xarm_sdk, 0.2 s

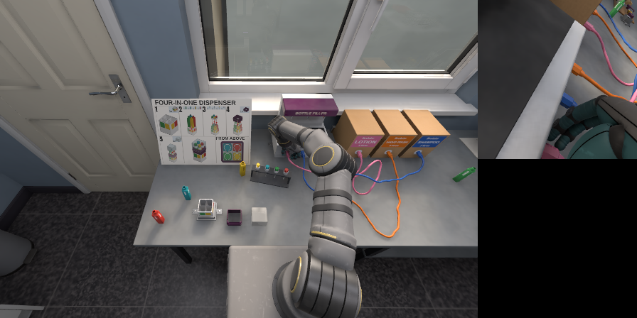R 604 -68 48, 16 14 -98, -21 -96 -17, 31, tips 13 18 104, 20 61 105, 6 61 105. Base. Head 0 52. Camera 15 159 773, 61 0 -79, 0 -100 0
arm.set_servo_cartesian([604.1, -68.5, 47.8, -170.0, -7.2, -13.4])
arm.set_gripper_position(326)
arm.move_thumb(12.8, 17.5, 104.4)
arm.move_index(20.2, 61.0, 105.3)
arm.move_middle(5.8, 61.2, 104.8)
base.move(0.0, 0.0, 0.0)
head.move(0.1, 52.0)

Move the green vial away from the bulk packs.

arm.set_servo_cartesian([597.4, -70.1, 62.3, -170.0, -7.2, -13.4])
arm.set_gripper_position(325)
arm.move_thumb(12.6, 17.6, 104.4)
arm.move_index(19.5, 61.6, 105.3)
arm.move_middle(5.8, 61.1, 104.8)
